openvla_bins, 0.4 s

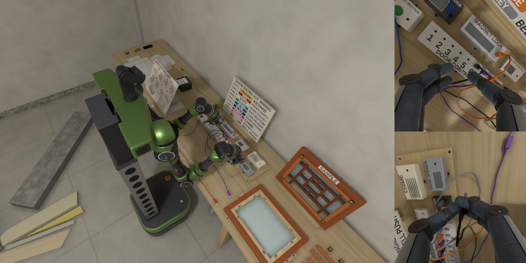R 238 186 1361, 19 55 81, -83 53 -17, 0, tips 0 -7 145, 12 1 143, -12 15 147. L 135 -61 1547, 21 41 89, 92 23 -32, 22, tips 0 20 146, 12 -19 147, -12 -19 147. Base. Camera 1360, 0 -62 -79

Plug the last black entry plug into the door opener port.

168 133 123 180 110 128 0 128 128 128 128 127 128 128 128 128 128 128 128 128 128 128 44 128 128 128 128 128 128 128 128 128 128 128 128
